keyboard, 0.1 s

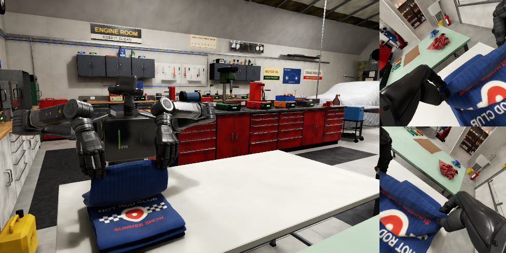R -285 271 727, 10 99 5, 55 -1 -84, 3, tips 15 35 124, 22 53 126, 5 54 126, -13 48 122, -27 49 109. L -104 272 822, -10 99 -5, -37 1 93, 5, tips 18 -31 126, 22 -50 126, 5 -52 125, -13 -47 122, -27 -49 109. Base. Camera 1287, 0 16 99, 100 -1 0

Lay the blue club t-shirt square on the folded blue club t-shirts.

R> d2 f6 s6 i1 x3 L> d1 f6 s5 x5
